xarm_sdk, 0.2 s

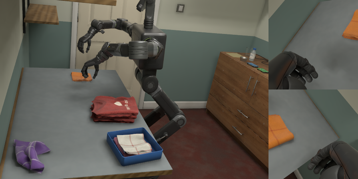R 393 -290 137, 1 0 -100, 86 50 0, 20, tips 15 29 124, 21 64 125, 4 64 125, -13 65 121, -27 66 109. L 389 163 118, 0 0 -100, -91 42 0, 30, tips 15 -24 124, 21 -69 125, 4 -69 125, -12 -70 121, -28 -72 109. Base. Camera 583 1817 784, -26 -88 -40, -97 23 13
right.set_servo_cartesian([393.0, -290.3, 137.5, 179.7, 0.1, 120.2])
right.set_gripper_position(178)
right.move_thumb(15.0, 29.2, 124.5)
right.move_index(21.0, 64.3, 125.4)
right.move_middle(3.8, 64.2, 125.1)
right.move_ring(-12.7, 64.8, 121.5)
right.move_little(-27.5, 66.5, 109.2)
left.set_servo_cartesian([388.6, 162.7, 117.9, -179.9, 0.1, -114.5])
left.set_gripper_position(264)
left.move_thumb(15.2, -24.4, 124.4)
left.move_index(20.9, -69.2, 125.2)
left.move_middle(4.3, -69.1, 125.0)
left.move_ring(-12.5, -70.0, 121.3)
left.move_little(-27.7, -71.6, 109.2)
base.move(0.0, 0.0, 0.0)

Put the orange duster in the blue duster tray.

right.set_servo_cartesian([392.8, -290.3, 137.4, 179.7, 0.1, 120.2])
right.move_thumb(14.8, 29.7, 124.6)
right.move_index(21.0, 64.4, 124.9)
right.move_middle(3.9, 64.8, 124.3)
right.move_ring(-12.6, 64.9, 121.4)
right.move_little(-28.1, 66.2, 109.7)
left.set_servo_cartesian([388.1, 157.9, 116.3, -179.6, 0.5, -114.5])
left.set_gripper_position(272)
left.move_thumb(15.3, -23.8, 124.3)
left.move_index(20.9, -69.3, 125.3)
left.move_middle(4.4, -70.2, 125.0)
left.move_ring(-12.5, -70.1, 121.2)
left.move_little(-27.7, -72.6, 109.2)
base.move(0.0, -0.1, 0.0)
